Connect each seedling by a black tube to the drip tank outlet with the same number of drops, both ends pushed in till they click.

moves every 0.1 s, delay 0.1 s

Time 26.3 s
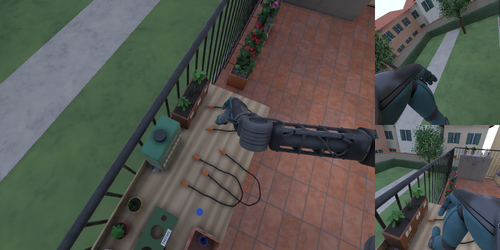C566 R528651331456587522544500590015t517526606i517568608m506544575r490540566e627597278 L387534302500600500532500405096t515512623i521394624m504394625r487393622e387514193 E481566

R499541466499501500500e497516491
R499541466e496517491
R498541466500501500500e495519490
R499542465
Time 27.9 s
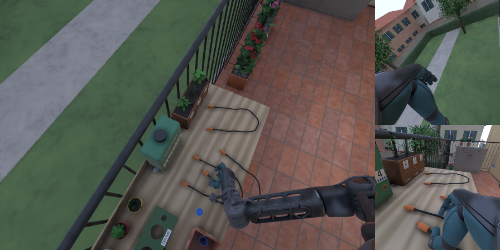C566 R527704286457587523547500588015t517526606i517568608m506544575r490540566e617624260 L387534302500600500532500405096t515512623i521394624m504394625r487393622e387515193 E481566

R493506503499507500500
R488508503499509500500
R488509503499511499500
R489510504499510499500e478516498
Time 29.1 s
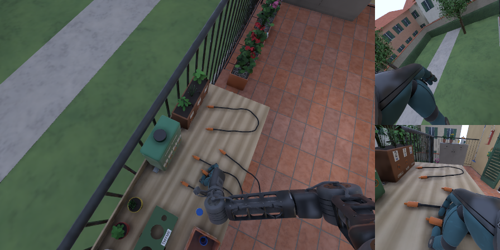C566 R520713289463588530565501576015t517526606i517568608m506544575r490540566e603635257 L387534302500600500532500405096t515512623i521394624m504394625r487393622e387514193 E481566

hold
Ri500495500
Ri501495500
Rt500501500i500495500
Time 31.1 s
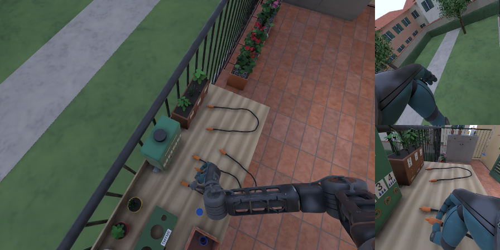C566 R510701290455588517557513581001t518533608i518555610m506544567r490541559e605632261 L387534302500600500532500405096t515512623i521394624m504394625r487393622e387514193 E481566

R449498504487490509500e477505513
R455502503490491507500m500500497r500501498e476505512
R464506504494494505500
R476507503497497503500
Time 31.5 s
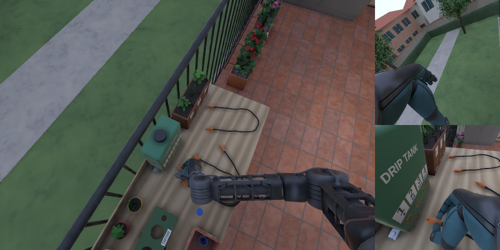C566 R490701290444583497543532584001t518534608i518555610m507544564r490542557e596634267 L387534302500600500532500405096t515512623i521394624m504394625r487393622e387514192 E481566

R489504501t502524482m500501499r500501499
hold
hold
hold
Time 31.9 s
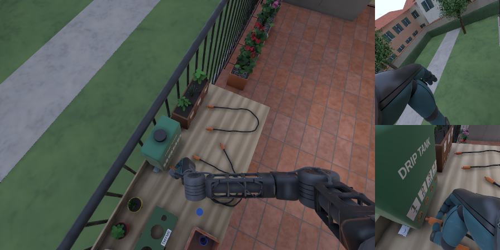C566 R485703291443582494542535584001t518534608i518555610m507545563r490543556e591636267 L387534302500600500532500405096t515512623i521394624m504394625r487393622e387514193 E481566

hold
hold
hold
hold
R498500502
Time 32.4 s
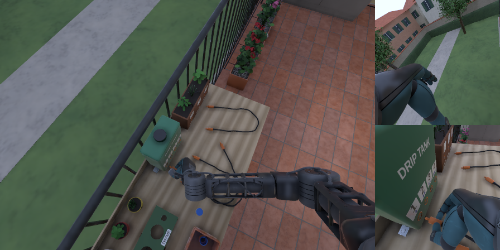C566 R485703291443582494542535584001t518534607i518555610m507545563r490543556e591636267 L387534302500600500532500405096t515512623i521394624m504394625r487393622e387514193 E481566

R496500504499501499500
R494499505
R493499504
R495500503
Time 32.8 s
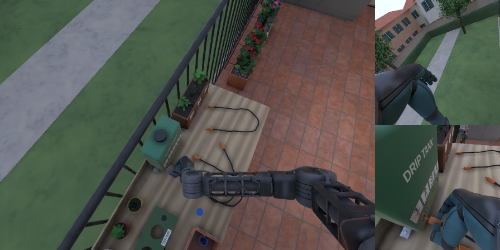C566 R484703293444582494543535583001t518534607i518555610m507545563r490543556e589636268 L387534302500600500532500405096t515512623i521394624m504394625r487393622e387514192 E481566

R497500502
R499501501
Ri507472474
R499502500
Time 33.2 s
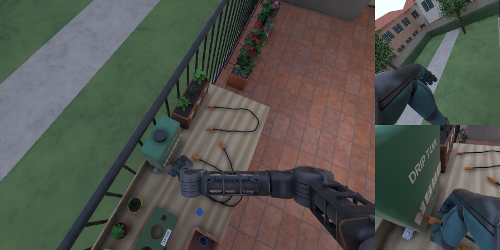C566 R482703293444582494543535583001t518534607i518555610m507545563r490543556e587636268 L387534302500600500532500405096t515512623i521394624m504394625r487393622e387514193 E481566

R499502501
R498501501
R497499502500501500500
R496497502500503500500
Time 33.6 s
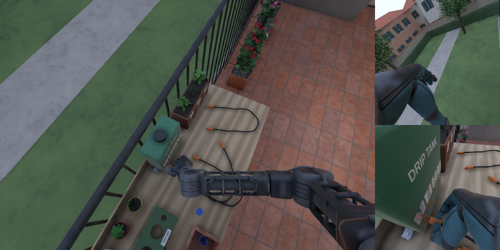C566 R482703293444582494543535583001t518534607i519555610m507545563r490543556e587636268 L387534302500600500532500405096t515512623i521394624m504394625r487393622e387514193 E481566

R494496503500504500500
hold
hold
hold
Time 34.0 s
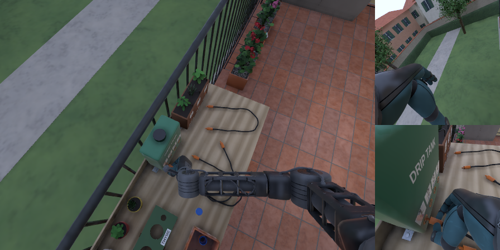C566 R482703293444583496546535582001t517534607i518555610m507545563r490543556e586637268 L387534302500600500532499405096t515512623i521394624m504394625r487393622e387514193 E481566

R497498502501498501500
R500499501501496501500
R502500500t503523483i507472473
R504500498
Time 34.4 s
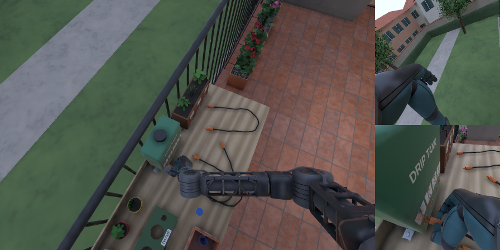C566 R482703293443582495543535583001t518534607i518555610m507545563r490543556e587637268 L387534302500600500532500405096t515512623i521394624m504394625r487393622e387514193 E481566

R506501497
R507501497
hold
hold
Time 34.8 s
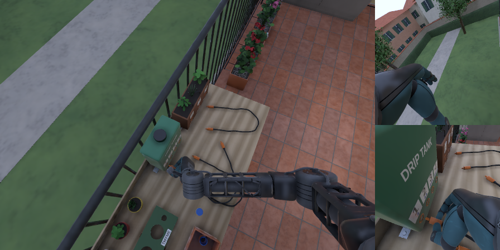C566 R485703292443582495543535583001t518534607i519555610m507545563r490543555e589636267 L387534302500600500532500405096t515512623i521394624m504394625r487393622e387514193 E481566

hold
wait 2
R498500500500499500500
R496501501500498500500e496499505
R495501502
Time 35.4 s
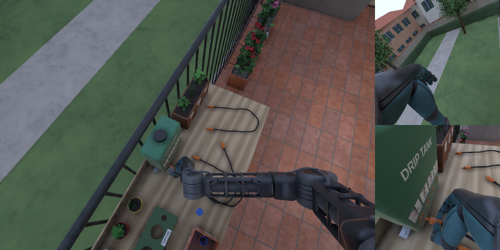C566 R484703292444582494542535584001t518534607i519555610m507545563r490543555e589636267 L387534302500600500532500405096t515512623i521394624m504394625r487393622e387514193 E481566

R495500502
R496500501
R497500501
R498501501
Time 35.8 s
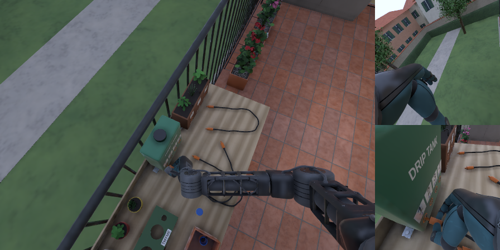C566 R482703293444582494541535584001t518534607i519555610m507545563r490543555e588636268 L387534302500600500532500405096t515512623i521394624m504394625r487393622e387514193 E481566

R499502501
hold
R499502501
R498501501
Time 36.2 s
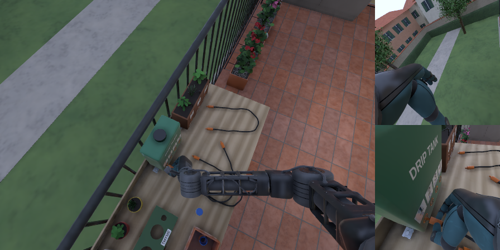C566 R482704293443582494541535584001t518534607i519555610m507545563r490543555e587636268 L387534302500600500532500405096t515512623i521394624m504394625r487393622e387514193 E481566

R497500502500501499500
R496498502500502499500
R494496503500504500500
hold
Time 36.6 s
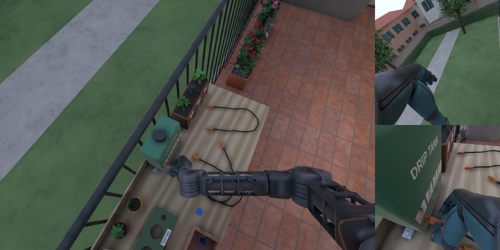C566 R482704293444583495543534583001t517534607i519555610m507545563r490543555e586637268 L387534302500600500532499405096t515512623i521394624m504394625r487393622e387514193 E481566

hold
hold
R494497504501503501500
R491495505501506501500
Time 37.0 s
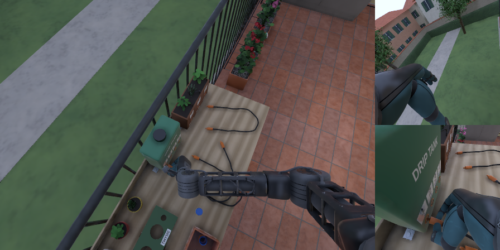C566 R481703293444583496545534582001t517534607i519555610m507545563r490543555e585637268 L387534302500600500532499405096t515512623i521394624m504394625r487393622e387514193 E481566

R489495506501507501500
R488494507502507502500t504523484
R487494508502507502500
R485494509502508502500
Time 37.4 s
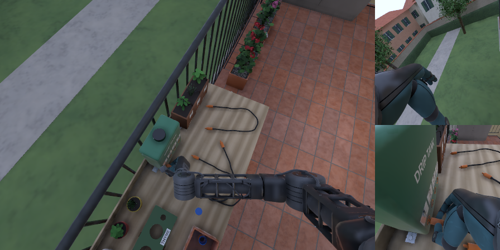C566 R480703294443582503553534578001t514534607i519556609m507545563r490543555e582639266 L387534302500600499532499405096t515512623i521394624m504394625r487393622e386514193 E481566

R483493509502507503500t507523482i507472477
R483493508502507503500e485502500
Rt508524482i507471477
R485493508
